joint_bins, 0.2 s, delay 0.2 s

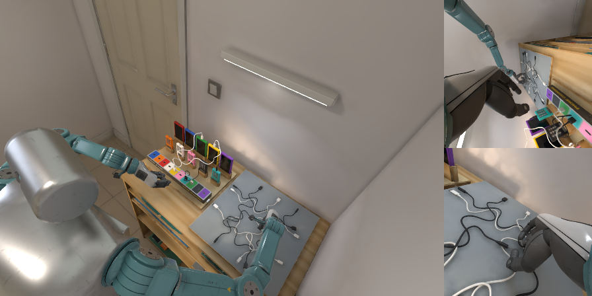R joints 39 57 -38 69 71 -41 14, 563 -463 834, 5 25 -97, 98 -20 0, 15, tips 17 25 106, 17 68 107, 6 43 74. L joints 74 38 -80 130 43 -43 -30, 427 -21 1024, 73 -29 -61, 37 93 0, 16, tips 15 -25 124, 15 -68 125, 6 -44 74. Torso joints 320. Base. Camera -29 -446 1843, 65 26 -71, 46 -88 9

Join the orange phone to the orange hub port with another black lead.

128 128 128 129 128 128 127 42 128 129 128 128 128 128 128 128 128 128 128 128 128 128 128 128 44 128 128 128 128 128 128 128 128 128 128 128 128 128
